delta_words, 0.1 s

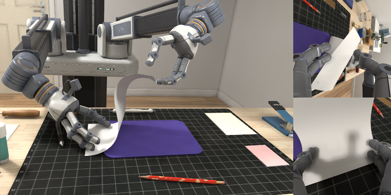R -99 308 538, 84 53 -13, -11 -7 -99, 98, tips 0 -58 146, 12 57 146, -12 57 146. L 40 139 560, -57 58 -58, -62 -77 -16, 42, tips 0 30 146, 12 -29 147, -12 -28 147. Camera 329, 3 35 94, 100 -8 0

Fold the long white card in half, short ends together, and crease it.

R left 1 down 5 tipnear 1 tipleft 1 open 2t500498500i500500500m500500501 L left 26 up 15 near 4 cw 2 open 1t500500500i500500500m500500500
